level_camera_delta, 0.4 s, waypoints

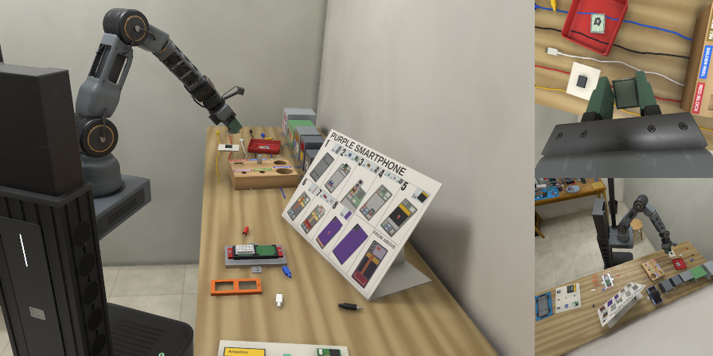R -101 437 1486, 57 77 28, 47 -2 -88, 33. Base. Camera 1414, 2 39 92, 100 -5 0

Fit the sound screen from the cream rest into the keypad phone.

R527466356504508491494 B500500500
